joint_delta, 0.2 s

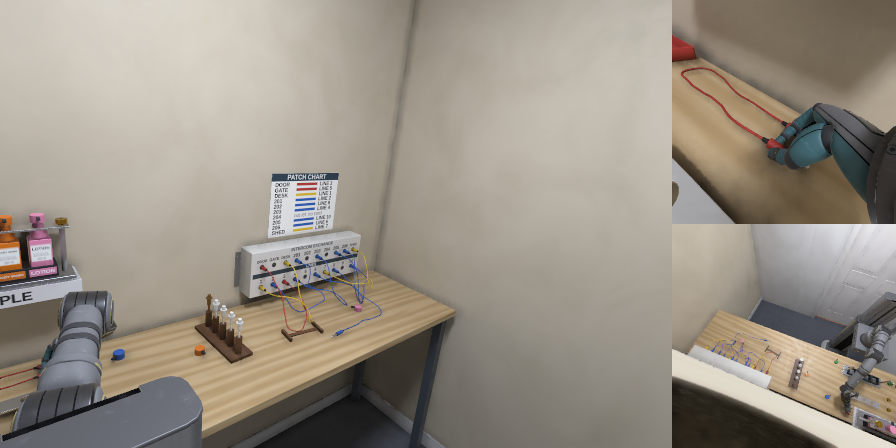R joints 18 74 3 57 -118 -43 117, 643 -21 12, -9 49 -86, 98 18 0, 2, tips 14 29 104, 14 49 106, 5 37 56. Torso joints 579. Base. Camera -518 49 777, 70 -67 -26, -66 -74 11

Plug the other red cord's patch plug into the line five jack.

R509472512527485504507498t500516494i502484494m500500498 B500500500
